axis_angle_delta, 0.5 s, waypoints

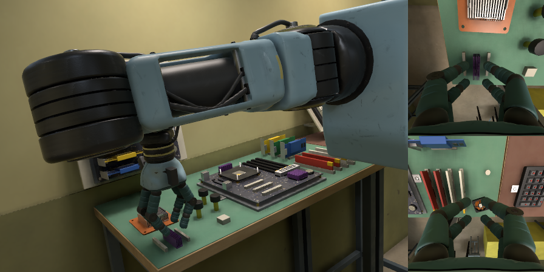R 385 -325 126, 0 0 -100, 0 -100 0, 16, tips 19 -16 131, 19 16 131, -19 16 131, -19 -17 131. L 332 330 45, 0 0 -100, 1 -100 0, 24, tips 19 20 131, 19 -20 131, -19 -20 131, -19 20 131. Base. Camera -227 592 350, 82 -54 -22, -57 -82 -11

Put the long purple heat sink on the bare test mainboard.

right position: 0.0 0.0 0.0; thumb: 0.0 0.0 0.0; index: 0.0 0.1 0.0; middle: 0.0 0.0 0.0; ring: 0.0 0.1 0.0
left position: 0.1 -0.1 -2.0; rotation: -0.02 0.10 -0.99 0.5; gripper: 2.4; thumb: 0.0 0.0 0.0; index: 0.0 0.0 0.0; middle: 0.0 -0.1 0.0; ring: 0.0 0.0 0.0
base: 0.0 0.0 0.0
